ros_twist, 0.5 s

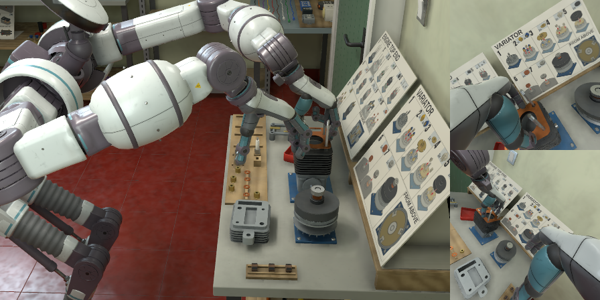R 719 -445 286, 0 0 -100, 94 34 0, 111, tips 21 -8 153, 30 124 155, 6 124 155. L 854 -144 174, -1 -4 -100, -100 -1 1, 41, tips 21 -14 153, 22 -96 155, 9 -55 79. Base. Camera 686 -1513 896, -5 87 -49, 100 5 -1

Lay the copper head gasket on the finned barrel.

right_twist: {linear: {x: 0.000, y: 0.000, z: 0.000}, angular: {x: 0.00, y: 0.00, z: 0.00}}
right_gripper: {position: 0.111}
right_thumb: {thumb_x: 0.000, thumb_y: 0.000, thumb_z: 0.000}
right_index: {index_x: 0.000, index_y: 0.000, index_z: 0.000}
right_middle: {middle_x: 0.000, middle_y: 0.000, middle_z: 0.000}
left_twist: {linear: {x: 0.000, y: -0.001, z: -0.012}, angular: {x: 0.00, y: 0.00, z: 0.00}}
left_gripper: {position: 0.026}
left_thumb: {thumb_x: 0.000, thumb_y: 0.000, thumb_z: 0.000}
left_index: {index_x: 0.000, index_y: 0.000, index_z: 0.000}
left_middle: {middle_x: 0.000, middle_y: 0.000, middle_z: 0.000}
cmd_vel: {linear: {x: 0.000, y: 0.000}, angular: {z: 0.000}}
